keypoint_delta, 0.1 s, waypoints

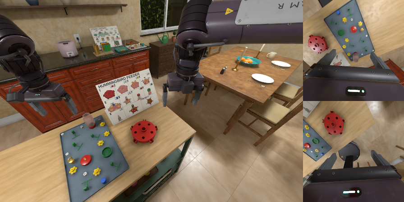R 112 304 335, 0 100 0, 100 0 7, 110. L -370 337 314, 0 100 0, -100 0 -7, 110. Base. Camera 679, 0 66 75, 100 0 0

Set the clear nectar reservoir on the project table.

R499500500 L499500500500501500500501500 B503505492
